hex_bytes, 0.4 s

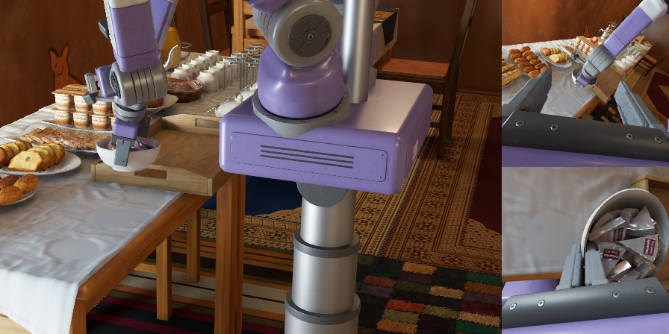R -265 590 1734, -20 92 33, 4 -33 94, 8. L -218 334 1431, -27 19 94, 94 -17 31, 94. Camera 715, 1 33 94, 100 -3 0

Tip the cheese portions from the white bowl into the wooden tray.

6DAC5795F7D17B68ACFFF800801801800800800000
